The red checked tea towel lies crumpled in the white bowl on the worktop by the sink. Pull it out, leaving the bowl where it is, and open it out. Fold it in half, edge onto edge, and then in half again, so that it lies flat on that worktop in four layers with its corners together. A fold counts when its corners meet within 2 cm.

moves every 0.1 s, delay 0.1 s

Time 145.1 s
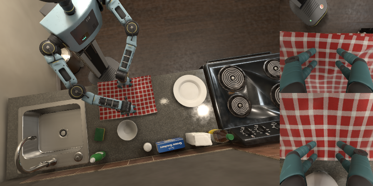C578 R474802280501600498599500516050t519467631i519533631m481533631r481467631e404722301 L466802333500600499599500515050t518533631i519467631m481467631r481533631e483720404

R495513507 L498514510
R496511507 L498512509
R497508505 L498509506
L499505503
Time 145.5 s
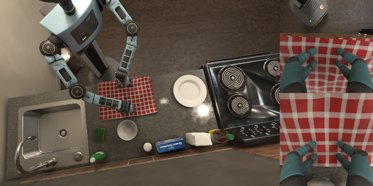C578 R473806282501600499599500515050t519467631i519533631m481533631r481467631e403724302 L466806335500600499599500516050t518533631i519467631m481467631r481533631e484722405

hold
R499503502500500501500
R499502502t500501501i500499500m500499500r500501500 L501503502t500499500i500501501m500501500r500499500
Rt500505501i500495500m500495500r500505500 L500502502t500495500i500505500m500505500r500495500
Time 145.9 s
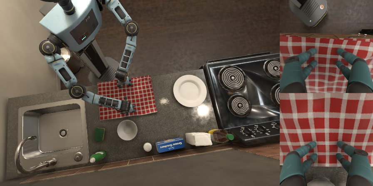C578 R473806282500600499599500515050t519468631i519534631m481533631r481468631e404725302 L465806335500600499599500516050t518534631i519468631m481467631r481533631e483723405

Rt500505500
Rt500505500m500495500r500505500 Li500505500m500505500r500495500
Rt500505500i500495500m500495500r500505500 L501502502t500495500i500505500m500505500r500495500
Rt500505500i500495500m500495500r500505500 Lt500495500m500505500r500495500
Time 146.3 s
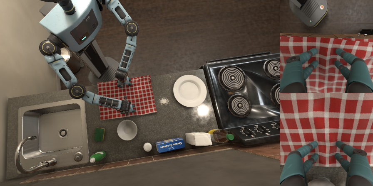C578 R473806282500600499599500515043t518472631i519531631m481530631r481472631e404725302 L465806335500600499599500516044t518530631i519471631m481471631r481529631e483723405

R499502501t500505500i500495500m500495500r500505500 Lt500495500i500504500m500505500r500495500
Rt500505500i500495500m500494500r500505500 Lt500495500i500504500m500505500r500495500
Rt500505500i500495500m500494500r500505500 L500501501t500495500i500504500m500505500r500495500
Rt500505500i500495500m500494500r500505500 Lt500495500i500504500m500505500r500495500
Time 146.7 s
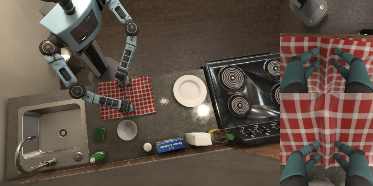C578 R473806282500600499599500515034t518476631i519527631m481526631r481477631e404725302 L465806336500600499599500516036t518526631i519474631m481475631r481524631e483722405

Rt500505500i500495500m500494500r500505500 L500502501t500495500i500499500m500505500r500495500
R499502501t500505500i500495500m500494500r500505500 Lt500495500m500505500r500495500
Rt500505500i500495500m500494500r500505500 Lt500495500m500505500r500495500
Rt500505500i500495500m500494500r500505500 Lt500495500m500505500r500495500
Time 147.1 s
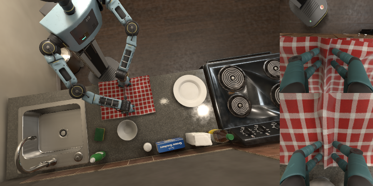C578 R473806282500600499599500515024t518482631i519522631m481520631r481482631e404724302 L465806336500600499599500516029t518520631i519475631m481480631r481519631e484722405

Rt500505500i500495500m500494500r500505500 Lt500495500m500505500r500495500
Rt500505500i500495500m500494500r500505500 Lt500495500m500506500r500495500
Rt500505500i500495500m500494500r500505500 Lt500495500m500506500r500495500
Rt500505500i500495500m500494499r500505500 Lt500495500m500506499r500495500
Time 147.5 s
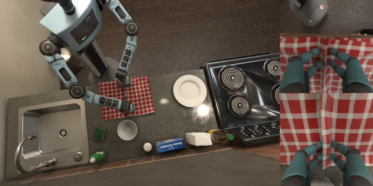C578 R473806282500600499599500515015t518487631i519517631m481516632r481487631e404724302 L465806335500600499599500516025t518515631i519474631m481483632r481514631e484722405

Rt500506500i500494500m500493499r500505500 L501502501t500495500m500506499r500495500
R500502501t500501500m500493500r500505500 Lt500495500m500506499r500495500
Ri500498499m500493499r500506499 Lt500495500m500506500r500495500
Rm500493499r500506499 Lt500495500r500494500
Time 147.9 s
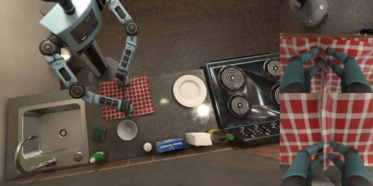C578 R473806282500600499599500515010t519489632i519515632m481512632r481490632e404724302 L465806335500600499599500516020t518510631i519474631m481487631r481510632e484722405

R499502500t500502499i500497499m500496498r500502499 Lt500495500m500506499r500494499
Rt500511495i500483493m500483491r500516492 Lt500495500m500501499r500498499
Rt500519490i500471485m500470482r500528483 Lt500495500
R499502501t500523487i500466478m500464475r500535476 Lt500498499m500504498r500496498
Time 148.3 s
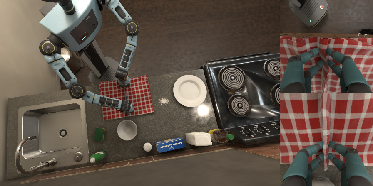C578 R473806282500600499599500515003t519492630i519511630m481510631r481491631e404724302 L465806335500600498599500516014t518504631i519474631m481488632r481509632e484722405

Lt500491495i500515496m500519492r500482492
Rt500521488i500468479 Lt501484489i500529489m500531483r500470482
Lt500480486i500536483m500537476r500465475
Lt500484489i500530486
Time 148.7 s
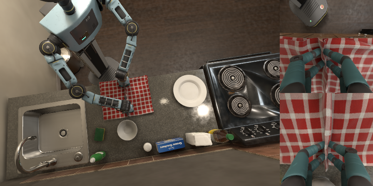C578 R473806282500600499599500515001t519493630i519510630m481509631r481492631e404724302 L465806335500600499599500516001t518498628i519481629m481490631r481505631e484723405

Li500529486r500467476
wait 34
R500499501 L502498502
R500495501501500499500 L502494502
R501490501501500498500 L502489501501500499500
R501484501501499497500 L502484501
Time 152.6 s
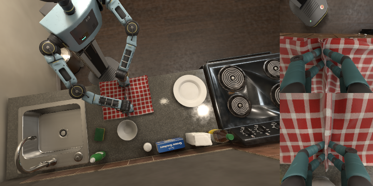C578 R473805282500600499599500515001t519493630i519510630m481509631r481492631e403724302 L465805335500600499599500516001t518499628i519482629m481490631r481505631e484722405

R503478501501499496500 L503478502501500498500
R504474502501499495500 L505474503501500497500
R508470503501500494500 L508471504501500497500
R511469504501500493500 L512469504501500496500
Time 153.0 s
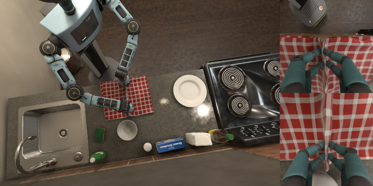C578 R474799282504600500599496516001t519493630i519510630m481509631r481492631e400722299 L467799335502600500599498516001t518499628i519482629m481490631r481505631e486719405

R511472503501500494500 L512472503
R510477503501500495500 L510478503501500497500
L506487502
R502493502
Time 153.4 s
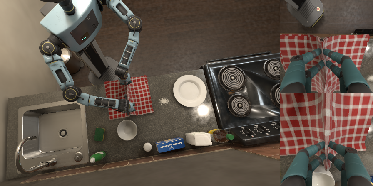C578 R478790283511599501598489516001t519493630i519510630m481509631r481492631e398719297 L470790336506600501599494516001t518499628i519482629m481490631r481505631e489713406

L500497502
hold
hold
hold
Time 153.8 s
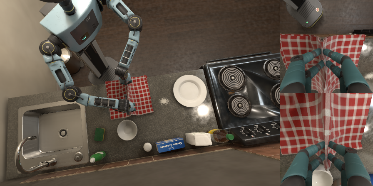C578 R479789283512599502598488516001t519493630i519510630m481509631r481492631e398719297 L471788336507600501598493516001t518499628i519482629m481490631r481505631e489712406

R504494502500500498500 L504495502500500499500
R508489502500500496500 L508490503500500498500
R514481503500500494500 L515482503500501496500
R519475504501501492500 L519477504500501495500
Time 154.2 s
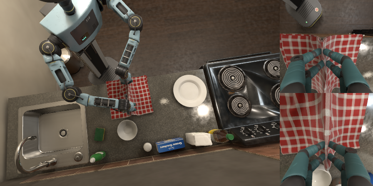C578 R480787283515599502598485516001t519493629i519510630m481509631r481492631e398718297 L473787336508600501598492516001t518499628i519482629m481490631r481505631e489712407

R522471505501501490500 L522473505500501494500
R523471505501500490500 L523471505501500494500
R523470505501500489500 L524471505501500494500
R524470504501500489500e507491501 L523471504501500494500
